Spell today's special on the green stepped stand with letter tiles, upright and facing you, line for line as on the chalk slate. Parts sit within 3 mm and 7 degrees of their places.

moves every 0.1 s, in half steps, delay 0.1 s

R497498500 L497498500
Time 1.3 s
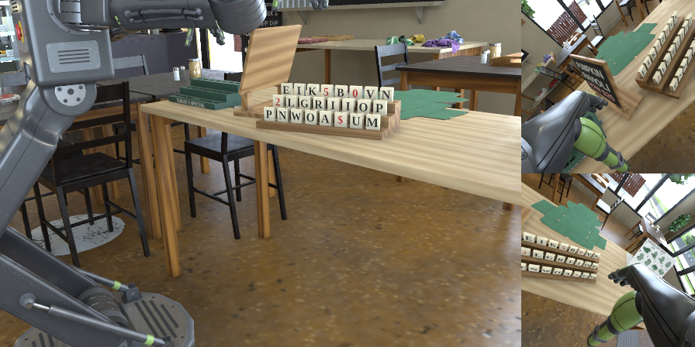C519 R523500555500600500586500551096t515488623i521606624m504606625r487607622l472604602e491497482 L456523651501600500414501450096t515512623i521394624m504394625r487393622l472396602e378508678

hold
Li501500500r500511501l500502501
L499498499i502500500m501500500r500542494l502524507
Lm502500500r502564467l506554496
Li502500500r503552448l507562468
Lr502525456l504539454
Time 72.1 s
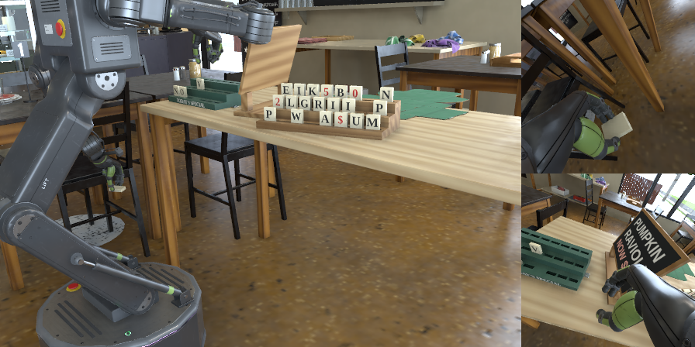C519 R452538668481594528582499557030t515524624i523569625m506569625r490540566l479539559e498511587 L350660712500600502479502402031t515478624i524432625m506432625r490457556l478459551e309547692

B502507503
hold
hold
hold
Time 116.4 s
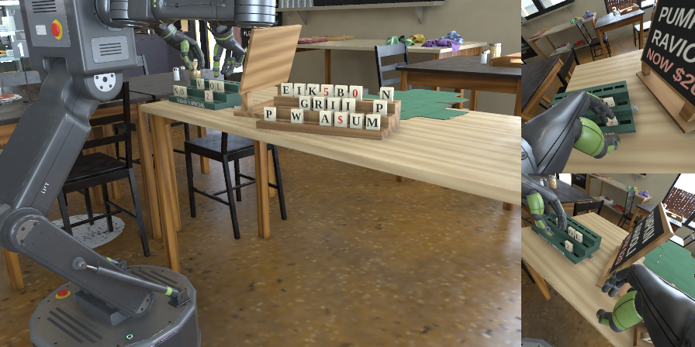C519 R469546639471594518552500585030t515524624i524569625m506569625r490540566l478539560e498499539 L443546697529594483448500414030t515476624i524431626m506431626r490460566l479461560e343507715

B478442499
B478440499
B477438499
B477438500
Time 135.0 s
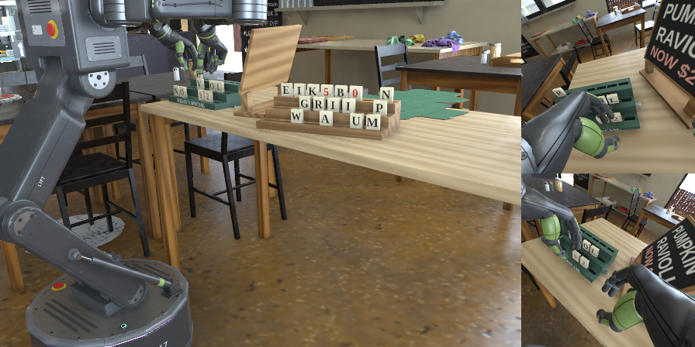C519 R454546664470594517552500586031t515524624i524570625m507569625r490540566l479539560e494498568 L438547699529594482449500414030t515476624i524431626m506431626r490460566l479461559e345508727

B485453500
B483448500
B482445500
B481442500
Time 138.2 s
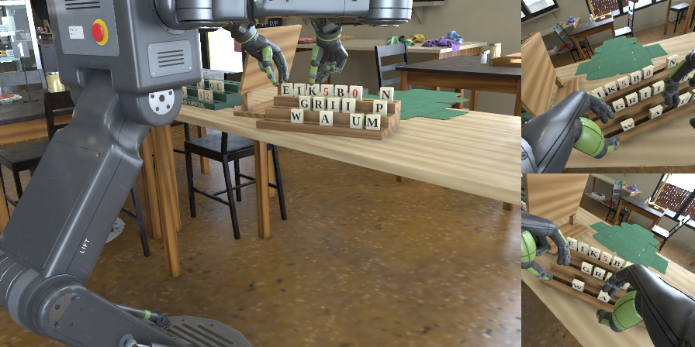C519 R538547586470594518551500586031t515524624i524570625m507569625r490540566l479539560e555499480 L513548607529594482448500414030t515476624i524431626m506431626r490460566l479461559e416508628

R576504558e500498555 L545520507e537504484
R574504556 L537526507
R566514550500500500500 L527530505
R555522542 L514536503
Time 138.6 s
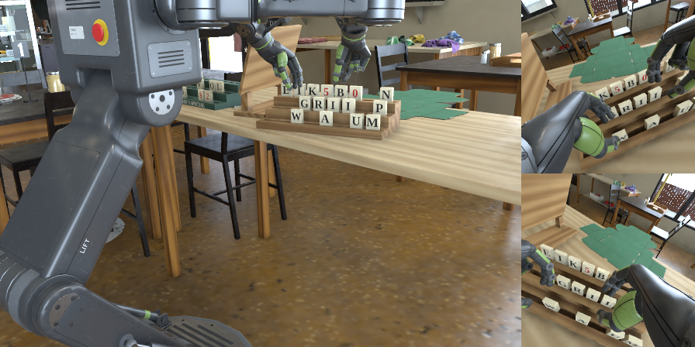C519 R555549599470594518551500586031t515524624i524570625m507569625r490540566l479539560e555499491 L523553609529594482449500414030t515476624i524431626m506431626r490460566l479461559e424510625

R530522524 L503528500
R508518506 L499520499
R497510497 L496510498
L496502498
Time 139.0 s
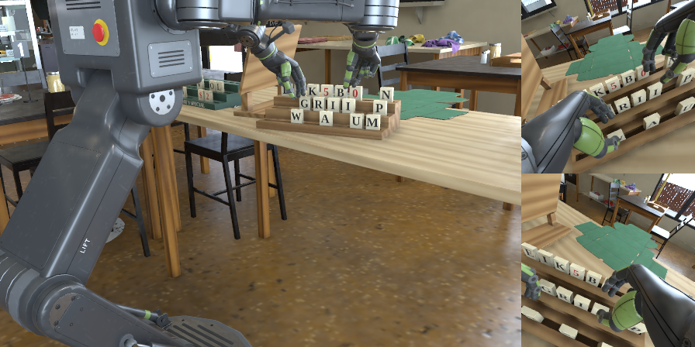C519 R561554603469594517550501586031t515524624i524570625m507569625r490540566l479539560e554502497 L525560609529594482449500414030t515476624i524431626m506431626r490460566l479461559e426514623

hold
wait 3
R496496501 L496498501
R494496503
L497498503
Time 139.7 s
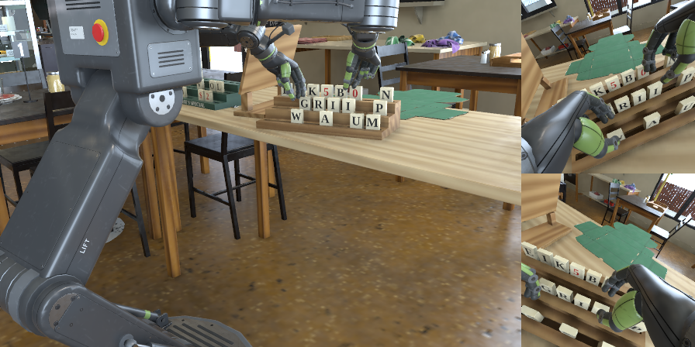C519 R561554603470594518551500586031t515524624i524570625m507569625r490540566l479539560e554502497 L524560609529594482449500414030t515476624i524431626m506431626r490460566l479461559e425514623

hold
hold
hold
R499518499501500499500t500505500i499495500m500495500 L496518498t500494500i500505500m500505500
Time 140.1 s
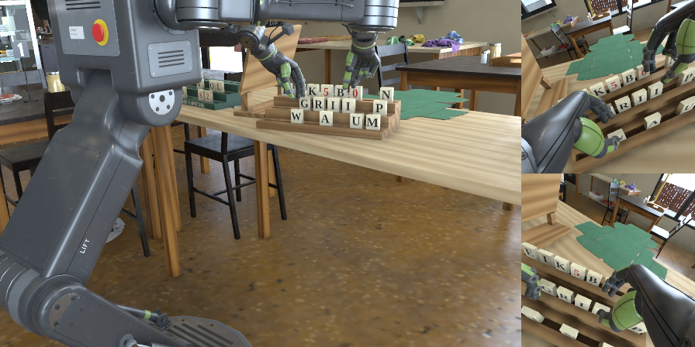C519 R561554604470594518551500586031t515524624i524570625m507569625r490540566l479539560e554502498 L524560609529594482449500414030t515476624i524431626m506431626r490460566l479461559e425514623

R501538499 L494536500
R500544497t500505500i500495500m500495500 L497542500499500499500i500506500m500506500
R497536500t500504500i500495500m500495500 L499536501t500495500i500506500m500506500e500516494
R497528500t500504500i500495500m500495500 L497528500t500496500i500506500m500506500e502510496
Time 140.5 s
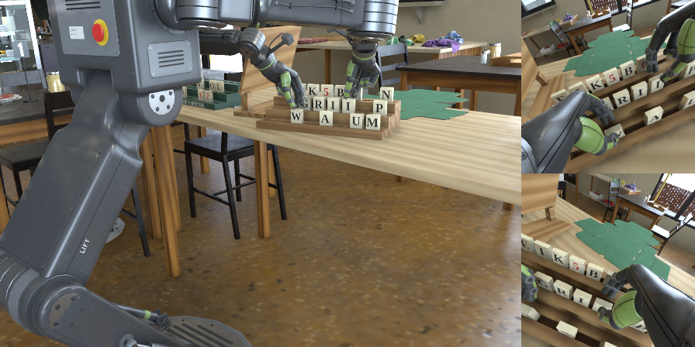C519 R562562603470594518551500586020t515529624i524565625m507564625r490540566l479539560e554505498 L524567609530594482449500414019t515470624i524436626m506436626r490460566l479461559e425518622

R497518500t500504500i500495500m500495500 L496518498t500495500i500506500m500506500e502508496
Rt500504500i500495500m500494500 L497508497t500495500i500506500m500506500
R497500500t500504500i500495500m500495500 Lt500495500i500506500m500506500
Rt500502500i500495500m500494500 Lt500496499i500502499m500502499
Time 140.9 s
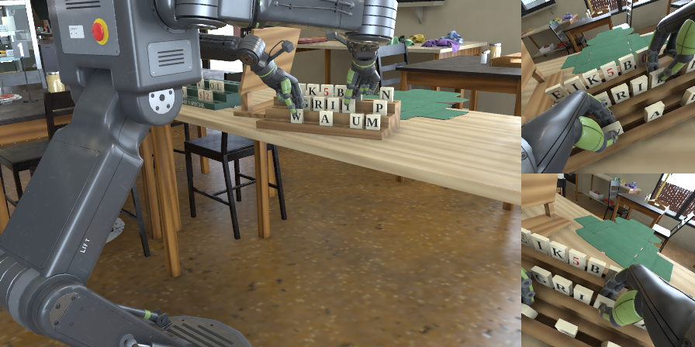C519 R561565604470594518551500586010t515533625i524559626m507558626r490540566l479539560e553507498 L524571609530594482449500414009t515467625i524443626m506443626r490460566l479461559e425519622

R497496500i500499499m500498499 Lt501488496i499505498m500505497r500500498l500500499
R497490500t501509497i499497498m499496497r500500499l500500499 L497490500t502481493i498507496m500507495r500500497l501500497
R497480500t502517494i499495497m499493496r500500497l501500497 L497478500t502480492i498509496m500509495
R499464499t502520492i498492497m499491495 L497464500t502480493i498511496m499511495r500500497
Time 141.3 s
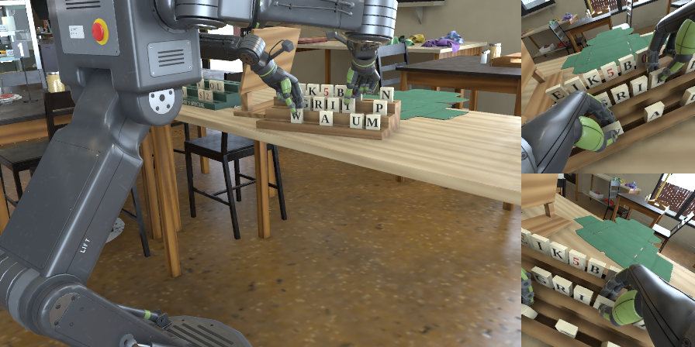C519 R561564604470594518551500586008t515534625i524557625m506557625r490540565l479539559e553507498 L524570609530594482449500414007t515465624i524443626m507443626r490460564l479461557e425519622

R497450497t502518493r500500497 L497454500r500500497l500500498
R496442498i498491497r500500497l501500497 L497444500l500500498
R492436500t501517494 L497436500r499500497l500500498e501464510
R475434493500506500500r500500497 L491434503500506500500i497510496l500499498
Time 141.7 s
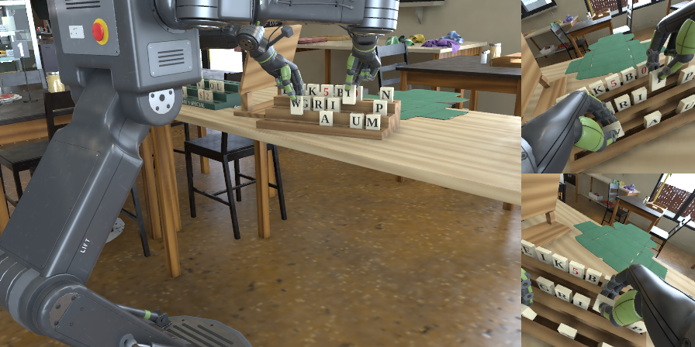C519 R562554603470594518551499586007t515535624i523557625m506557625r491540561l479539556e554503497 L524560609530594482449500414007t515465624i525444626m506443626r491460561l479461555e425515623

R452438487499512499500r500500497l500500498 L483434505500512500500r500499497l500499498
R430450481499516499500 L467438509500516500500
R414464479500518500500 L450444514500516500500m500510495r500499498l500499498
R407476477500518500500r499501498l500501499 L439456516500516500500
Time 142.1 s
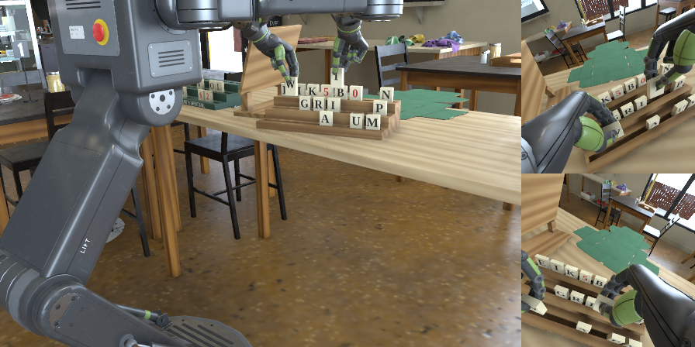C519 R553543601472594520557499582007t515535624i523557625m506557625r491540559l479539553e555497493 L521548610528594480442500418007t515465624i524444626m506444626r490459558l479460553e420507626

R405484477500518500500 L434468518500518500500e430482522
R406488476499518501500 L431478517499518501500r500499499l500499499e424484519
R406492476499516501500r500501499l500501499 L429482517499516501500e423486514
R405494477499516501500 L427486519500516500500
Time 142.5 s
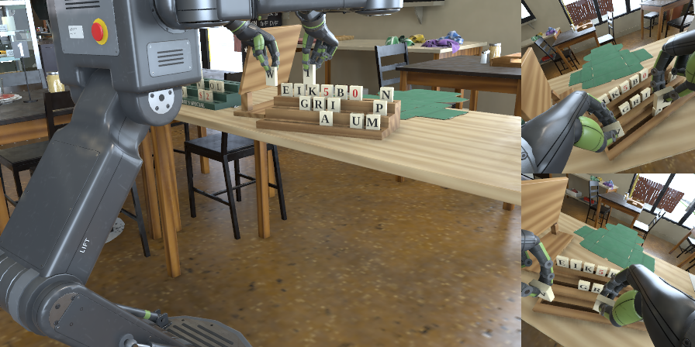C519 R530539595476594524569499572007t515535624i523557625m506557625r490541557l479540552e555494493 L505540614525594476431500427007t515465624i524444626m507444626r490458557l478459551e405503631

R407494477500516500500e490492548 L427492519500518500500
R417494479500514500500r500502499l500501499e488490549 L436496516499516501500
R433498484500512500500e488494546 L449496512499512501500
R462500489 L472498505
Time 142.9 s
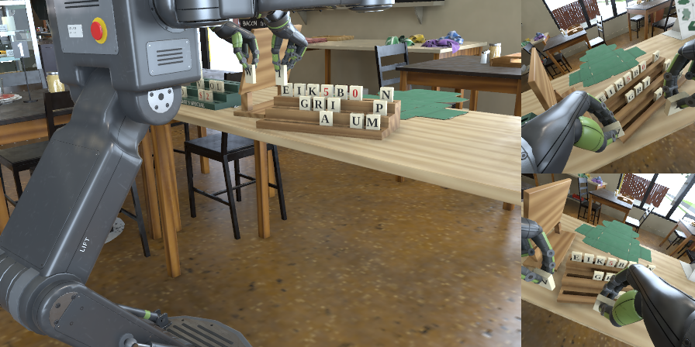C519 R511538591479594527577499564007t515535624i523557625m506557625r490542556l478541551e553493501 L490538618522594474423500436007t515465624i524444626m507444626r490458556l478458551e388501633

R489498494499502501500 L492498500500502500500
R500498497
hold
hold
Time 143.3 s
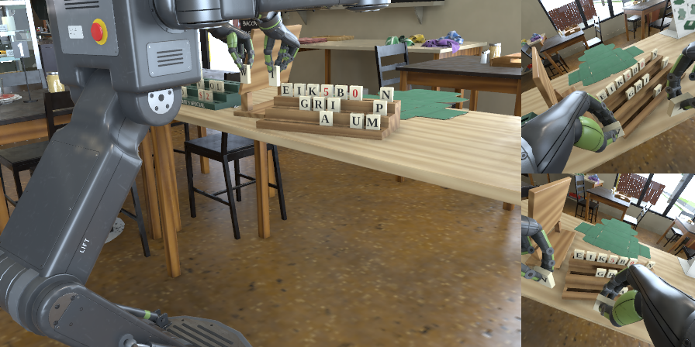C519 R508538590479594527578500562007t515535624i523557625m506557625r490543556l478542551e552492505 L488538619522594473422500438007t515465624i524444626m507444626r490458556l478458551e383502632

hold
hold
R500500497 L500498497
hold
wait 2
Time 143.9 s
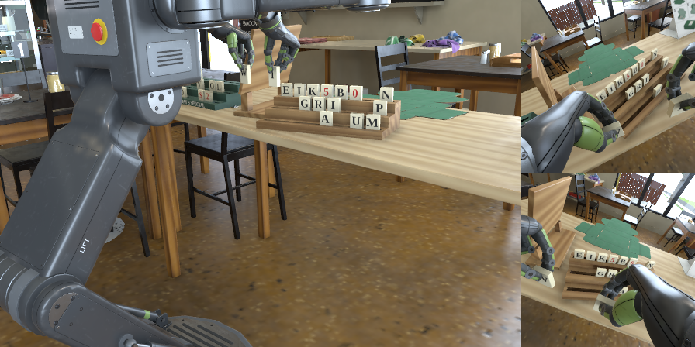C519 R508539590479594527578500563007t515535624i523557625m506557625r490543556l478542551e553492505 L488539619522594473422500438007t515465624i524444626m507444626r490458556l478458551e384502632

B501502500
B502508501
B505516501
Lt503480493i499509497m498510495r499499499 B507524502
B510532503
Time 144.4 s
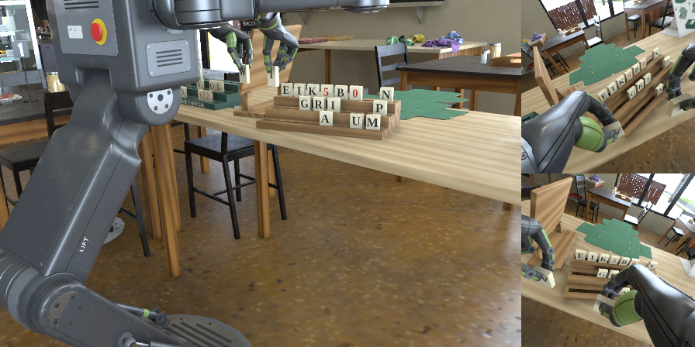C519 R507539592478594527578500563007t515535624i523557625m506557625r490543556l478542551e551492508 L486538621521594474422500437007t515465624i524444626m507444626r490458556l478458551e382502635

B512539503
B514545503
B515551504
B516555505
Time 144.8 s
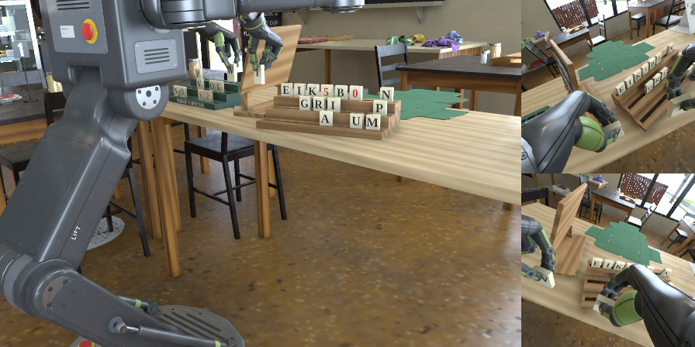C519 R496539608478594527577500563007t515535624i523557625m506557625r490543556l478542551e541492524 L476539636522594474423500437007t516465624i525443626m506444626r490457556l478458551e371502649

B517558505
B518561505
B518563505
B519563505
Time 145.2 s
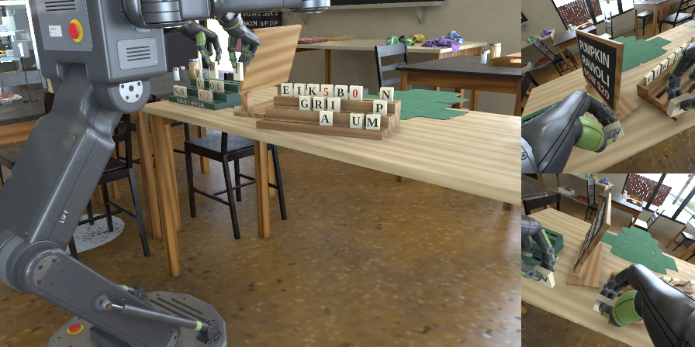C519 R480539631478594526576500565007t515535624i523557625m506557625r490543556l478542551e526492547 L459539659522594474424500436007t516465624i525443626m506444626r490457556l478458551e354502670

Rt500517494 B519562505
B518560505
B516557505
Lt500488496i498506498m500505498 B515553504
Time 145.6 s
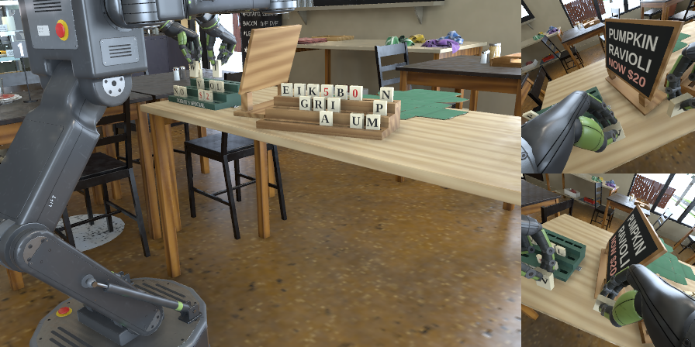C519 R462539656478594526575500566007t514535624i523557625m506557625r490543556l478542551e510492573 L440539684523594474425500434000t517457622i524448625m506448623r490457556l478458551e336502693

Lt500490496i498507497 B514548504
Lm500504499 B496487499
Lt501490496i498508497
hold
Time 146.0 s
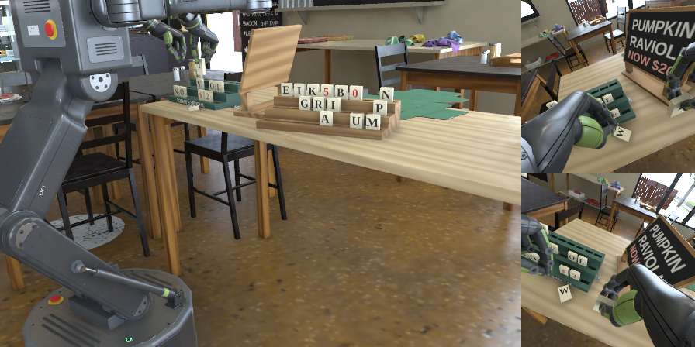C519 R448539673479595524575500566007t514535624i523557625m506557625r490543556l478542551e500492586 L426539701524593473425500434000t516455622i524448625m506450623r490457556l478458551e326501706

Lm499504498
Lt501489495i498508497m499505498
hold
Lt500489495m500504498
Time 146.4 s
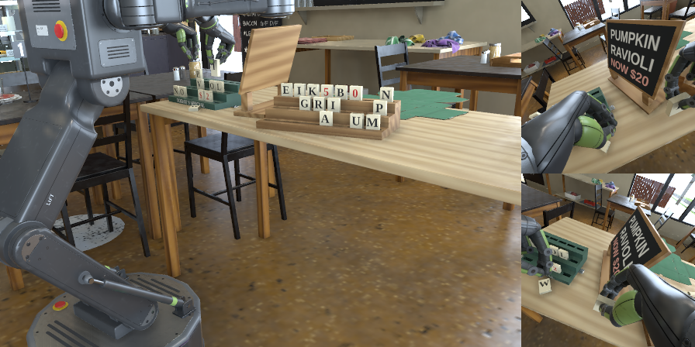C519 R462538656476593528576500565007t514535624i523557625m506557625r490543556l478542551e506493577 L440537684521595476424501435000t516455622i523448625m505451623r489457556l478458551e332501699

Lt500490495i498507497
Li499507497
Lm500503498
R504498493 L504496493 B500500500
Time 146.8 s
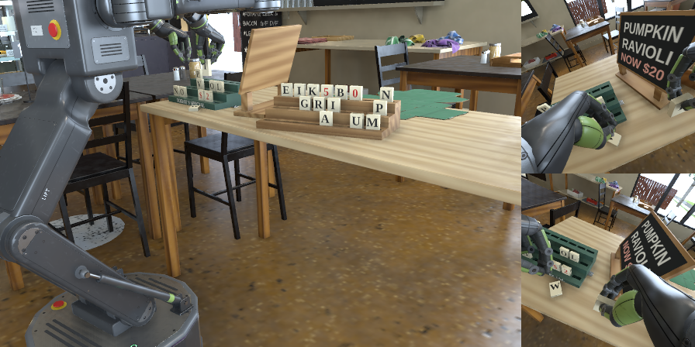C519 R455539664478594525575500566007t514535624i523557625m506557625r490543556l478542551e504492580 L433539692523594474425500434000t516455622i523448625m505452623r489457556l478458551e329502700

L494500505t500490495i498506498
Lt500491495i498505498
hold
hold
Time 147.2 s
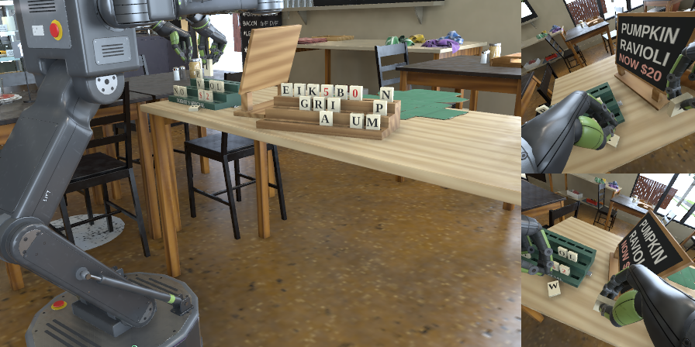C519 R456539664477594526575500566007t514535624i523557625m506557625r490543556l478542551e504493581 L434539691523594474425500434000t516455621i524448625m505451623r489457556l478458551e329502700

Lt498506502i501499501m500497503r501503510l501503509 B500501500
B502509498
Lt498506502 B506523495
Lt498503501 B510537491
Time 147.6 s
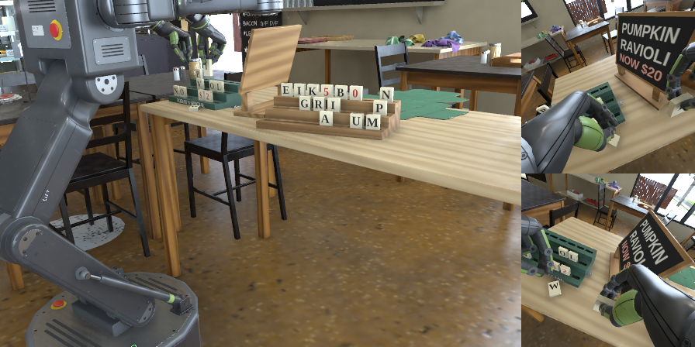C519 R455539664477594526575500566007t514535624i523557625m506557625r490543556l478542551e503493582 L434538691523594475425500434000t515459622i525448626m505450625r490460563l479461557e328502701

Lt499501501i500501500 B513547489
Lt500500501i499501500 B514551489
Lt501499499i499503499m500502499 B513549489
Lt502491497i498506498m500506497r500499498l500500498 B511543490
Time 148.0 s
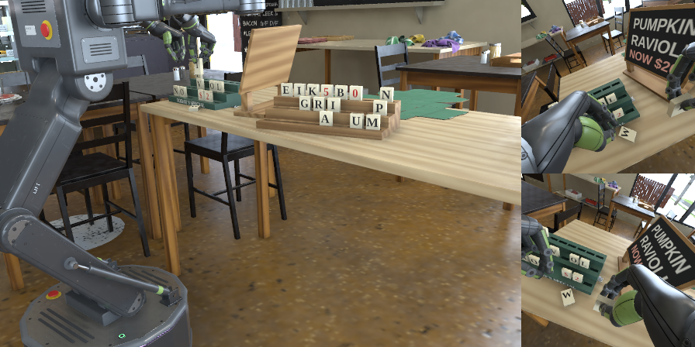C519 R445539679478594526577500564007t514535624i523557625m506557625r490543556l478542551e491493595 L424539707522594473423500436000t514462624i525448626m505449626r491460566l479461560e319502718

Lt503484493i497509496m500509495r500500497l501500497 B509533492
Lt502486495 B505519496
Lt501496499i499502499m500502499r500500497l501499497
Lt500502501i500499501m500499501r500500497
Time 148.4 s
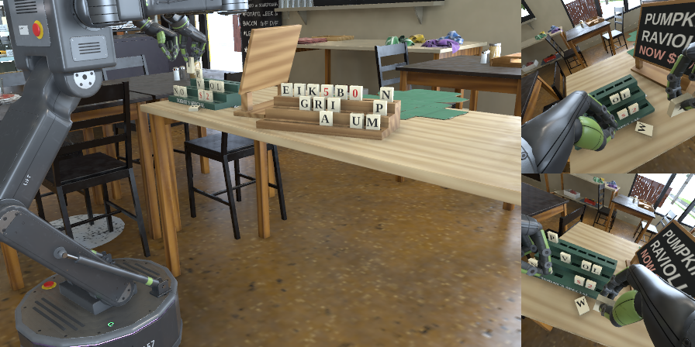C519 R437539689479594527579500562007t514535624i523557625m506557625r490543556l478542551e482493603 L417539718522594473421500438000t515458622i523452624m506452624r491460563l479461557e314502732

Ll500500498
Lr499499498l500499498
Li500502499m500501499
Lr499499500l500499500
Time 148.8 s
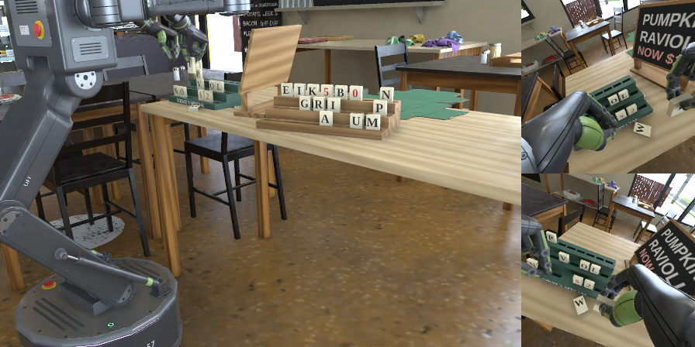C519 R439539687479594527579500562007t514535624i523557625m506557625r490543556l478542551e482493603 L418538716521594473421500438000t515460623i523450626m506450625r490460560l479460554e314502731

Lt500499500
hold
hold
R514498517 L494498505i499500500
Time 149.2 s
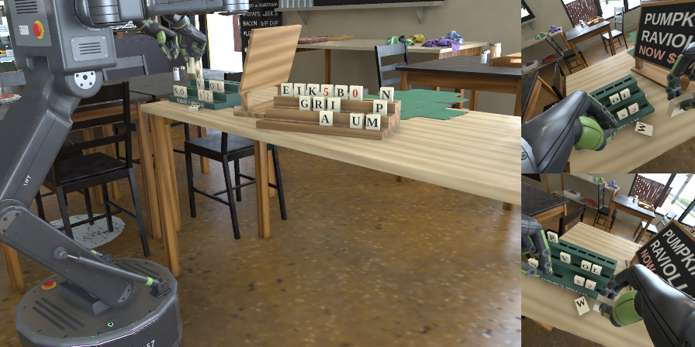C519 R438539688479594527579500562007t514535624i523557625m506557625r490543556l478542551e482493603 L418539717521594473421500438000t515460623i524451625m506451625r490459560l479459554e314502731

R528498539501498501500t502517494 L490498515t500505501i501494501m500493501r500500502l500500502
R540498558 L485498525500498500500t499512501i501486501m500484501l501502503
R549498570503498500500 L482500531t499515501i501482501m500482501l500502503
R553498574504496499500 L482500531500498500500i500485500m500486500r500500502l500501503
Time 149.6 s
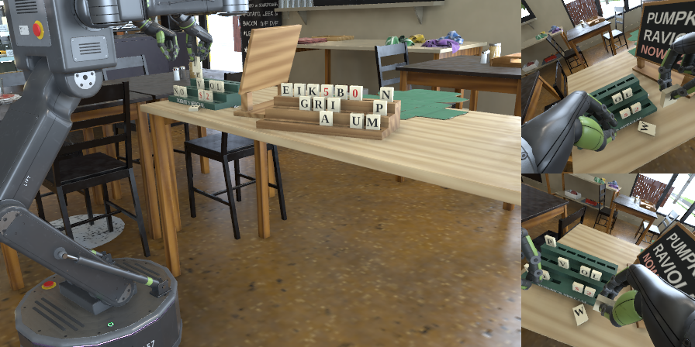C519 R444539696478594527578500563007t514535624i523557625m506557625r490543556l478542551e481493605 L416539720522594473422500438004t515464624i524445626m506444625r490459562l479460556e311502731

R553498574504496499500 L481498529t500506500r500500502l500500502
R553500574504498502500 L482498528500498500500t501502500i499497499r500500502
R553502574504498502500 L481500529r500500502l501500501
R553502574504496499500 L481502529501498499500
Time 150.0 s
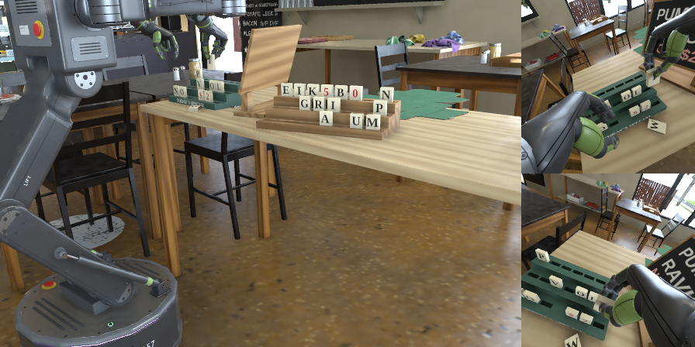C519 R455539713477593528576499565007t514535624i523557625m506557625r490543556l478542551e479494612 L412539727522594473423500437029t514475624i524431626m506431625r490459564l478461559e306502730

R553504574 L481502529
R547510565503498500500 L482502528500498500500r500501501
R539520554504498502500 L482504528500498500500
R523536531 L484506526500498500500
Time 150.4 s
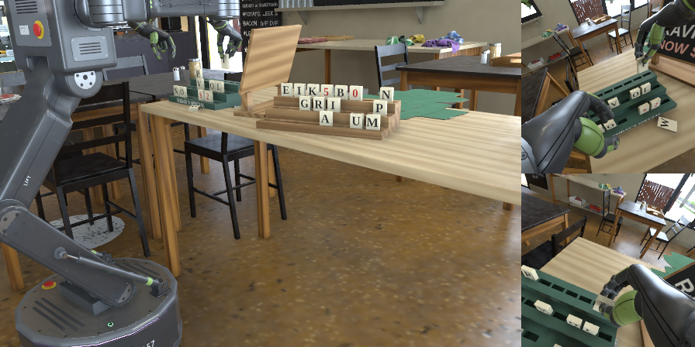C519 R466541729476593529575498566007t514535624i523557625m506557625r490543556l478542551e474496622 L408540734523594474424501436030t515476624i523431625m506430625r490459565l479461560e302502729

R507550507 L484510526500498500500
R500548497 L488514519
R502536496 L491514511501498499500
R500516497 L497508503
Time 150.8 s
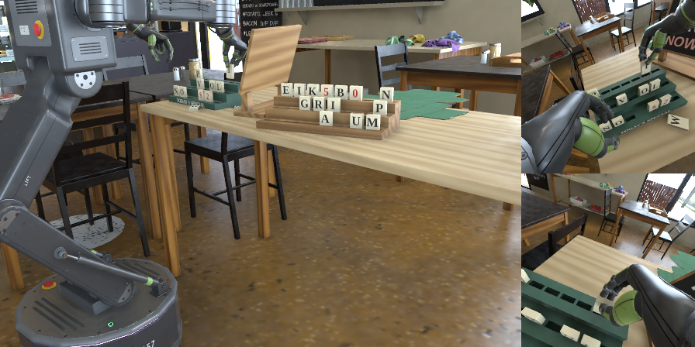C519 R469551734476592530574498567007t514535624i523557625m506557625r490543556l478542551e471502625 L405542741523594474424501435030t515476624i523431625m506430625r490460566l479461560e299503728

L499502499
hold
hold
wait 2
R502498496 L502496496
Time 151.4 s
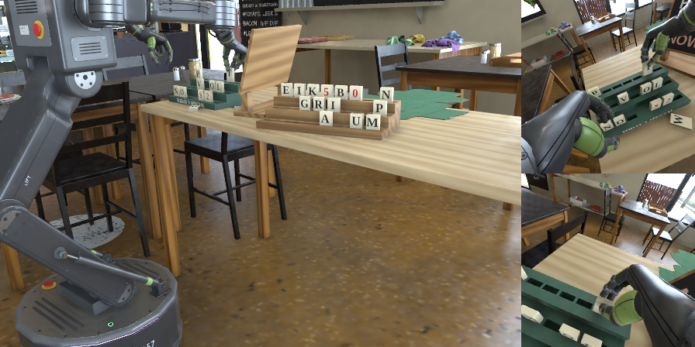C519 R469553734476592530574498567007t514535624i523557625m506557625r490543556l478542551e471503625 L404544741524594475425501434030t515476624i523431625m506430625r490460566l479461560e298503728

R503496494 L503496494
hold
hold
hold
R500498497500500497500
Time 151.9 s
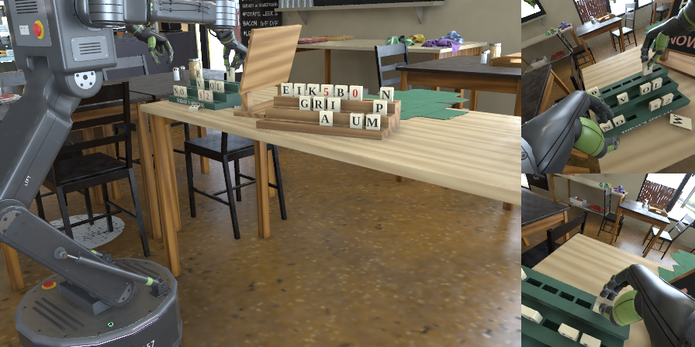C519 R470553733476592530574498567007t514535624i523557625m506557625r490543556l478542551e471503625 L404544741524594475425501434030t515476624i523431625m506430625r490460566l479461560e299503728

R500498497500498494500
R499500499500496494500
hold
R500502497
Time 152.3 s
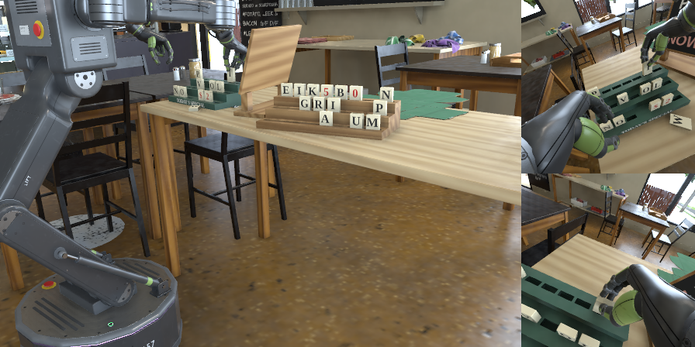C519 R470553734478593530573495568007t514535624i523557625m506557625r490543556l478542551e471503625 L404544741524594475425501434030t515476624i523431625m506430625r490460566l479461560e299503728

R503506497
R504508499
R501508499
R500510497
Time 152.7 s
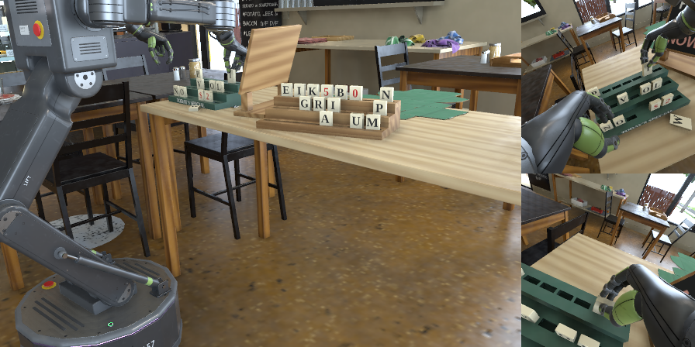C519 R470555734478593530573495568007t515535624i523557625m506556625r490543556l478542551e471503625 L404544741524594475425501434030t515476624i523431625m506430625r490460566l479461560e299503728

R499510496
R499506496
R500502497
hold
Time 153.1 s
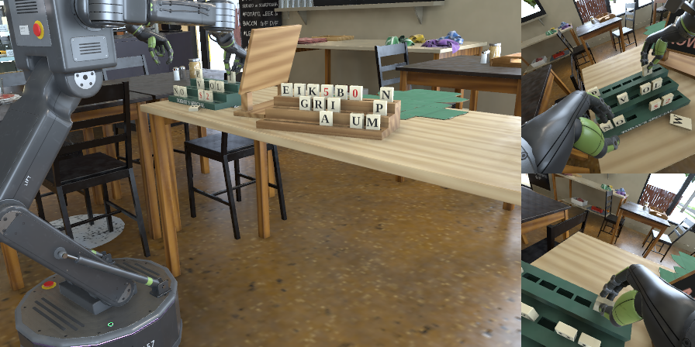C519 R470557734478593530573495568007t515535624i523557625m506556625r490543556l478542551e471505625 L404544741524594475425501434030t515476624i523431625m506430625r490460566l479461560e299503728

hold
R499500499t501514495i499493497m499493497
Rt500505499i500497499m500497499
R500494497t500499500i500501500m500501500
R500486497t500497500i500503500m500503500
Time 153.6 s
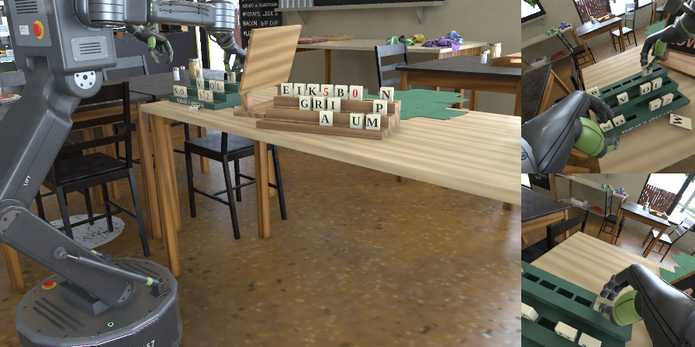C519 R470557734478593530573495568008t515534624i524557625m506556625r490543556l478542551e471505625 L404544741524594475425501434030t515476624i523431625m506430625r490460566l479461560e299503728

R500472497t500496500i500505500m500505500
R497464494t500485500i500517500m500517500r500499502l500499501
R486466485497508500500t500485500i500517500m500518500r500498506l501498505
R475472474493516498500i500513500r500499505l500498504
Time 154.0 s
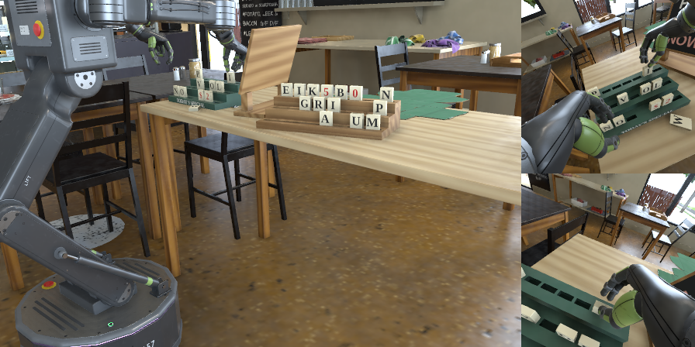C519 R470553734478593530573495568020t514528624i524564625m506563625r490543556l478542551e471502625 L404544741524594475425501434030t515476624i523431625m506430625r490460566l479461560e299503728

R462484462489522497500r500499503l501498504
R451492453487526498500m500501500r500498504l500499504
R445498450486528497500
R445502450486530497500t501500500l500501503
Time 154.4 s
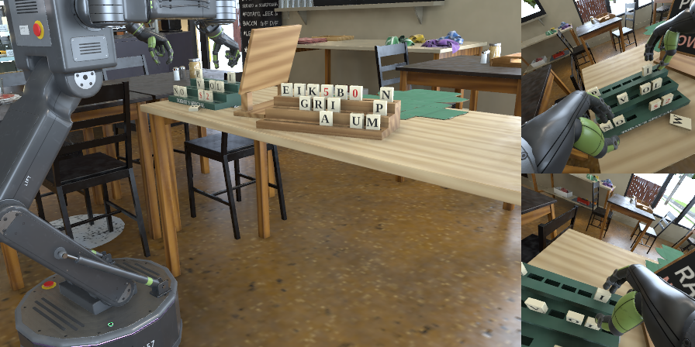C519 R462549726484595526583499556045t514517624i524576625m506577625r490541562l479539556e472498625 L404544741524594475425501434030t515476624i523431625m506430625r490460566l479461560e299503728

R445508450486530497500r500500502l501500502
R444514449485528498500
R445520450485528498500
R448526453485530498500r500501501
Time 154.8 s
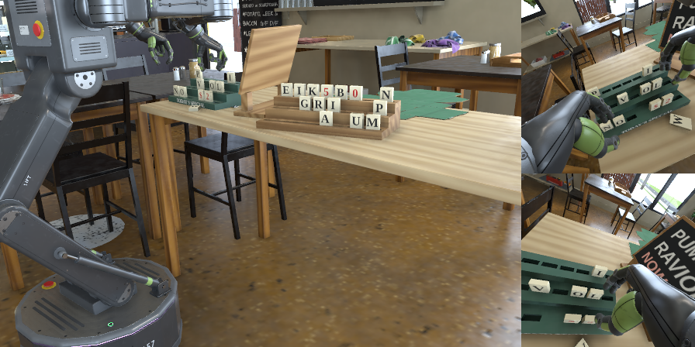C519 R452550717491597521592501539045t515517624i524577625m506577625r490539565l479539559e469497629 L404544741524594475425501434030t515476624i523431625m506430625r490460566l479461560e299503728

R451534456485530498500
R455542457485528498500
R462550465486528497500
R470556473486528497500
